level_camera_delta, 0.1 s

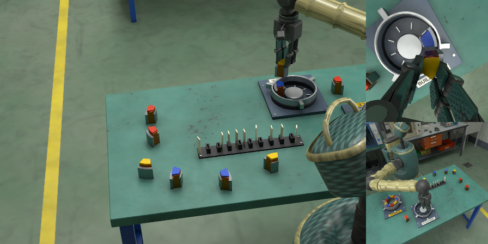R 284 1092 1732, -1 100 -1, -73 0 68, 23. Base. Camera 1234, -4 61 79, 100 6 0

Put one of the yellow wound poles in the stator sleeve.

R503501503500499500477 B500500500
